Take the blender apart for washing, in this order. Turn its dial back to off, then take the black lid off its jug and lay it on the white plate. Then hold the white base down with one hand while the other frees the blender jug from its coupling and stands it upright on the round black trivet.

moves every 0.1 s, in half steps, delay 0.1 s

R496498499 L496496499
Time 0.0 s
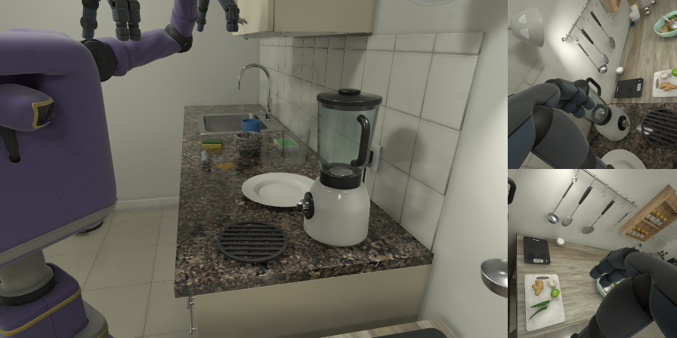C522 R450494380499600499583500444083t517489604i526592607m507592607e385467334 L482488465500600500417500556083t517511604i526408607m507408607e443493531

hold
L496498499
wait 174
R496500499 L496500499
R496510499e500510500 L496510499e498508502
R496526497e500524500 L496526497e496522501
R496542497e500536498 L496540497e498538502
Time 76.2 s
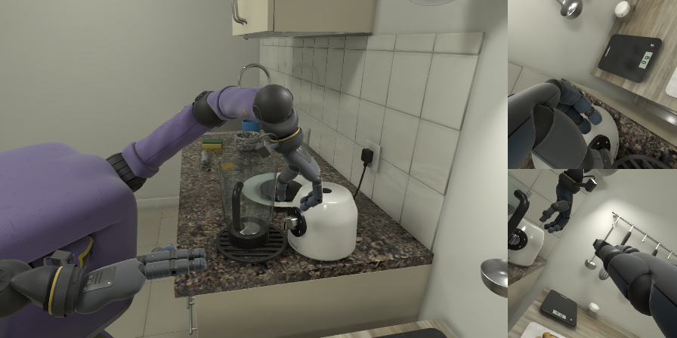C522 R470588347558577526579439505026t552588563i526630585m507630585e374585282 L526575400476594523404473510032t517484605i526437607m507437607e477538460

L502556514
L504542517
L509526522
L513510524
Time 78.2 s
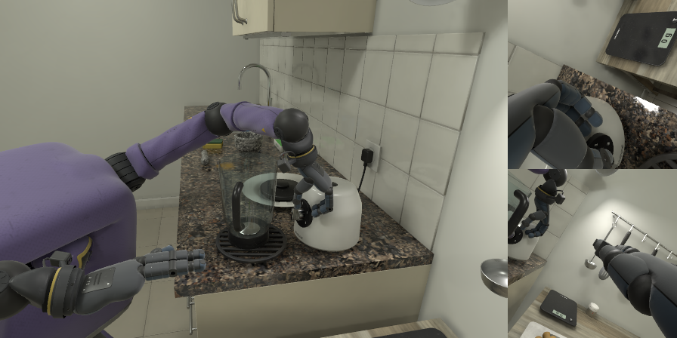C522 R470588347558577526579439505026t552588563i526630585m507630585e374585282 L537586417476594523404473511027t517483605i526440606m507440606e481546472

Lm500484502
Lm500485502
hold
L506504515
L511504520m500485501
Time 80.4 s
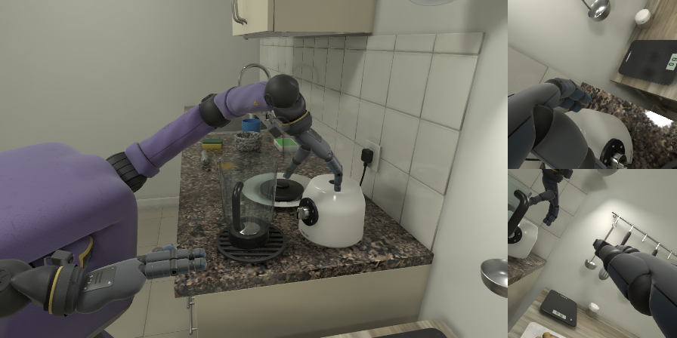C522 R470588347558577526579439505026t552588563i526630585m507630585e375585282 L536562417492599515403490520083t517511604i526402605m507402605e476539476

L475398508484512473500m500506502e488494529
L472400514484512473500e492500527
L471400518484512473500e492504527
L471402520484512473500e497506520
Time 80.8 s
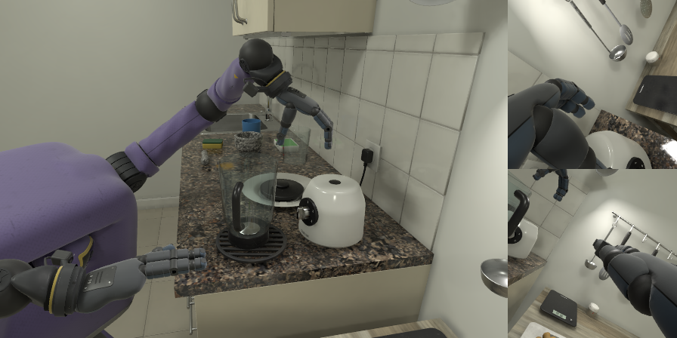C522 R470588347558578526579439505026t552588563i526630585m507630585e375585282 L531541419513599502405512529083t517511604i526408606m507408606e473539483

L473418516487510478500e503510510
L484456510492504487500e503508505
L496486501e505504497
L498496500500500500500
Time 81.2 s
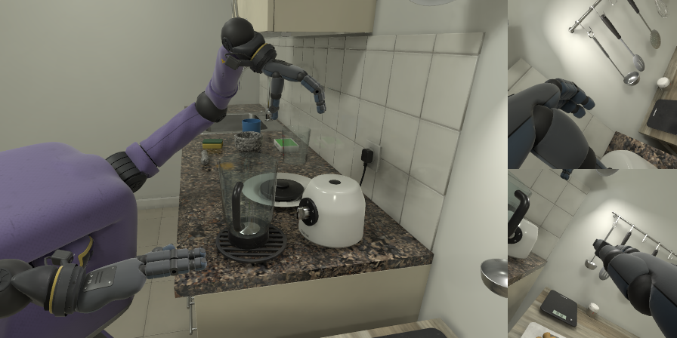C522 R470588347558578526579439505026t552588563i526630585m507630585e375585282 L528530421524597495409524532083t517511604i526408607m507408607e473540485

R496498499
hold
hold
hold
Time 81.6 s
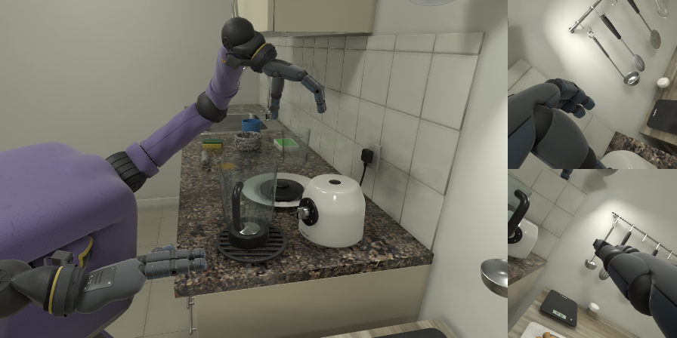C522 R470588347558578526579439505026t552588563i526630585m507630585e374585282 L528530421524597495409524533083t517511604i526408607m507408607e473540485

hold
hold
hold
hold
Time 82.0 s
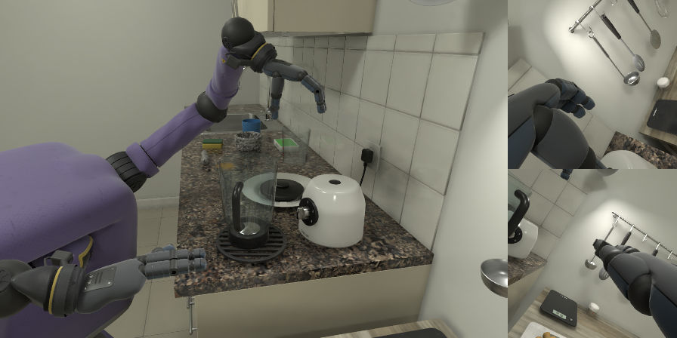C522 R470588347558578526579439505026t552588563i526630585m507630585e374585282 L528530421524597495409524533083t517511604i526408607m507408607e473540485

hold
hold
hold
hold
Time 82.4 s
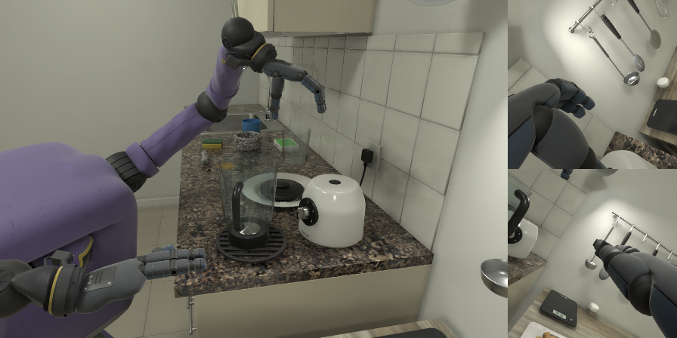C522 R470588347558578526579439505026t552588563i526630585m507630585e374585282 L528530421524597495409524533083t517511604i526408607m507408607e473540485

done
